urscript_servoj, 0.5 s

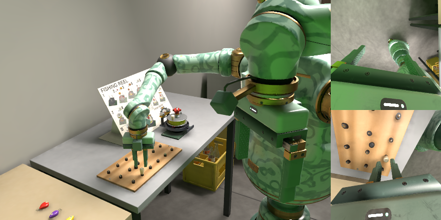R joints 91 45 -108 98 -120 82 142, 474 -239 66, 0 1 -100, -93 36 0, 25. L joints -3 133 18 105 164 -102 55, 390 372 401, 0 0 -100, 0 -100 0, 110. Torso joints 366. Base. Camera 639 707 670, -25 -89 -38, -96 29 -4
servoj([1.5930, 0.7843, -1.8852, 1.7084, -2.0863, 1.4319, 2.4789]) # right
rq_move(197) # right
servoj([-0.0535, 2.3160, 0.3126, 1.8296, 2.8586, -1.7787, 0.9558]) # left
rq_move(0) # left
set_torso([0.366])
set_base([0.000, 0.000, 0.0000])

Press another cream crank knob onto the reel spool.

servoj([1.5699, 0.7827, -1.8858, 1.7004, -2.0962, 1.4110, 2.4863]) # right
